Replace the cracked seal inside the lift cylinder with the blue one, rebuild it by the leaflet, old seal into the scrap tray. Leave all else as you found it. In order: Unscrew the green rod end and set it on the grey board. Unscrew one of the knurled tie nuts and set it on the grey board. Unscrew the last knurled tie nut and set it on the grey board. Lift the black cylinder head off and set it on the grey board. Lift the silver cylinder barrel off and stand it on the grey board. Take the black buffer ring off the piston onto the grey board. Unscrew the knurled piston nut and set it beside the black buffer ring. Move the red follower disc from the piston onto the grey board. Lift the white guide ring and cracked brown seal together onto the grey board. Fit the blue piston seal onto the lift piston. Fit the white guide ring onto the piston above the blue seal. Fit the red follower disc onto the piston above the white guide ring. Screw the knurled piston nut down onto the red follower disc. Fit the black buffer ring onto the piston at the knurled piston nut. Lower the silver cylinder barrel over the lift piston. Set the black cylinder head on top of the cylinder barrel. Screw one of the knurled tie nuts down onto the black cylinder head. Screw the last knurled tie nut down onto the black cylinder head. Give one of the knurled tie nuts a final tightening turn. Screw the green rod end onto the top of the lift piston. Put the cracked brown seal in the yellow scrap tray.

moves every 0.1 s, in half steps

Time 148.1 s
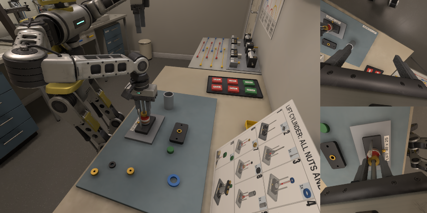C537 R482610384500600500403500523028e422540347 L479545457500600500506500600110e463507525

hold
R500500500500492500500
R500500500500454500500
R500500500500412500500
R500500500500390500500
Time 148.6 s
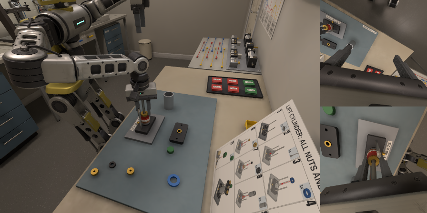C537 R482610384500600500400500490028e422540347 L479545457500600500506500600110e463507525

R500500500500386500500e502494500
R500500500500386500500
R500500500500386500500
R500500500500386500500
R500500500500386500500
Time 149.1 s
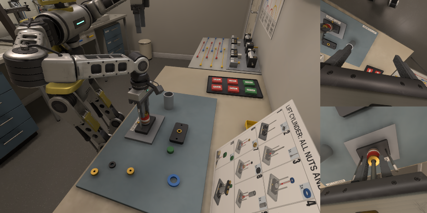C537 R482610384500600500469500405028e422540347 L479545457500600500506500600110e463507525

R500500500500388500500
R500500500500388500500e502492500
R498500500500386500500
R498500500500386500500
R500500500500386500500
